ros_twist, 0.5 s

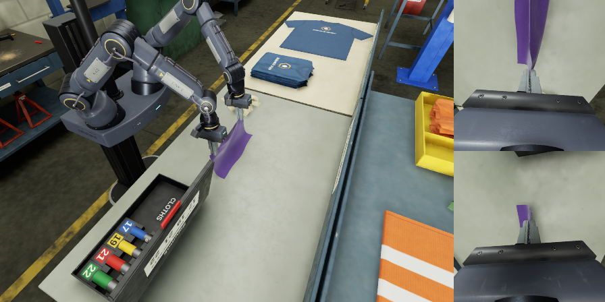R 562 -76 120, 12 -7 -99, -99 0 -12, 2. L 563 170 120, 12 7 -99, -99 0 -12, 2. Base. Camera 926 -667 855, -32 61 -73, 89 45 -1

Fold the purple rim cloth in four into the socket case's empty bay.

right_twist: {linear: {x: -0.147, y: 0.000, z: -0.144}, angular: {x: -0.07, y: -0.11, z: -0.01}}
right_gripper: {position: 0.001}
left_twist: {linear: {x: -0.148, y: -0.001, z: -0.144}, angular: {x: 0.06, y: -0.12, z: 0.00}}
left_gripper: {position: 0.000}
cmd_vel: {linear: {x: 0.000, y: 0.000}, angular: {z: 0.000}}
